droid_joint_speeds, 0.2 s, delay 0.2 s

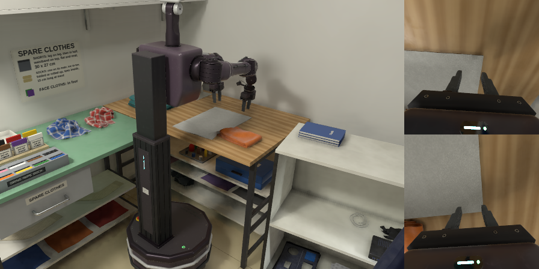R joints 84 5 -104 36 -73 13 34, 634 -85 872, 1 11 -99, 100 0 1, 46. L joints 85 14 -103 42 -73 12 30, 634 148 871, 0 -10 -99, 100 0 0, 46. Torso joints 751. Base. Camera -1129 -1162 1661, 70 57 -43, 64 -77 2

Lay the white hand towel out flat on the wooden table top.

[0.00, 0.04, 0.03, 0.10, 0.00, -0.05, 0.04, 0.58, 0.00, 0.03, 0.01, 0.05, 0.00, -0.02, 0.02, 0.58, 0.000, 0.000, 0.000, 0.00]
